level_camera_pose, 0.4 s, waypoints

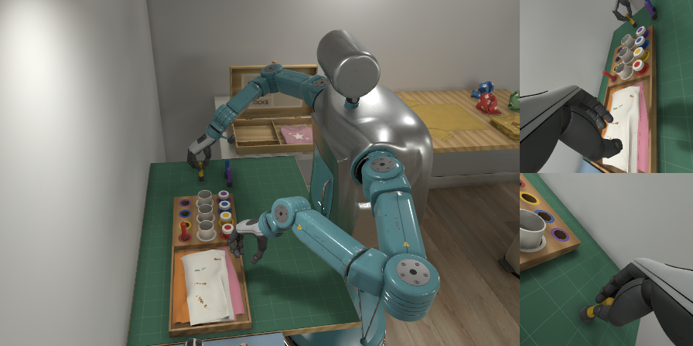R -192 869 1222, 1 100 0, -95 1 -32, 5, tips 16 35 124, 21 52 125, 4 58 125. L -2 769 693, -10 98 -14, 81 0 -59, 30, tips 15 -24 124, 21 -69 125, 4 -69 125. Base. Camera 1696, 2 59 81, 100 -4 0
R452717556501600500405501468005t500500500i500500500m500500500 L500692423490598486581500441030t500500500i500500500m500500500 B500500500

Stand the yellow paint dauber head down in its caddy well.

R452715556501600500405501468000t500506498i500499500m501496498 L500692423490598486581500441029
